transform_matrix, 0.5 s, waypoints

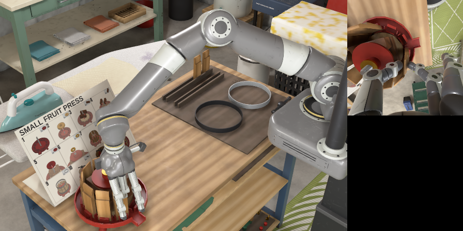R 420 560 167, 1 0 -100, -96 29 -1, 10, tips 0 -18 175, 30 100 175, 0 16 178, -30 99 175. Base. Camera -435 1197 1266, 55 -57 -61, -72 -69 0
matrix: -0.289 -0.957 0.007 0.420 -0.957 0.289 0.000 0.560 -0.002 -0.007 -1.000 0.167; gripper: 0.010; thumb: 0.000 -0.018 0.175; index: 0.030 0.100 0.175; middle: 0.000 0.016 0.178; ring: -0.030 0.099 0.175
base: 0.000 0.000 0.000

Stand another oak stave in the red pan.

matrix: -0.298 -0.955 0.007 0.421 -0.955 0.298 0.000 0.558 -0.002 -0.007 -1.000 0.182; gripper: 0.013; index: 0.030 0.116 0.165; middle: 0.000 0.017 0.178; ring: -0.030 0.115 0.165
